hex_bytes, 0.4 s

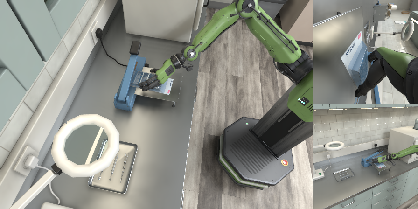R -21 776 627, -80 56 23, -31 -6 -95, 96, tips 15 -12 123, 21 106 124, 4 106 125, -13 107 122. Camera 854, 2 85 53, 100 -2 0

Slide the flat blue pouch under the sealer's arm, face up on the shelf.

8117FF80780A8008070697FF89B81A8017C180C7FF7B18007FF7B47FF
